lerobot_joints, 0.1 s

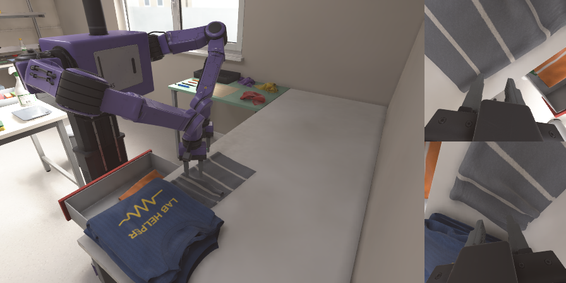R joints 94 18 59 96 -70 -70 -26, 450 -32 871, 0 1 -100, 84 54 1, 40. L joints 107 32 41 118 -80 -56 37, 385 139 863, 0 0 -100, -86 -50 0, 39. Torso joints 825. Base. Camera 843 -617 1416, -41 76 -50, 88 48 0
{"right_j1.pos": 94.0, "right_j2.pos": 17.6, "right_j3.pos": 59.1, "right_j4.pos": 95.7, "right_j5.pos": -69.7, "right_j6.pos": -70.2, "right_j7.pos": -26.2, "right_grip.pos": 42, "left_j1.pos": 107.2, "left_j2.pos": 31.6, "left_j3.pos": 41.2, "left_j4.pos": 118.2, "left_j5.pos": -80.3, "left_j6.pos": -56.5, "left_j7.pos": 37.3, "left_grip.pos": 42, "t1.pos": 825.4, "forward.pos": 0.0, "left.pos": 0.0, "turn_left.pos": 0.0}

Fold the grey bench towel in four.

{"right_j1.pos": 95.7, "right_j2.pos": 16.9, "right_j3.pos": 56.6, "right_j4.pos": 100.1, "right_j5.pos": -71.7, "right_j6.pos": -67.5, "right_j7.pos": -12.0, "right_grip.pos": 42, "left_j1.pos": 107.2, "left_j2.pos": 37.0, "left_j3.pos": 39.6, "left_j4.pos": 119.1, "left_j5.pos": -82.4, "left_j6.pos": -57.4, "left_j7.pos": 24.2, "left_grip.pos": 42, "t1.pos": 825.9, "forward.pos": 0.0, "left.pos": 0.0, "turn_left.pos": 0.0}
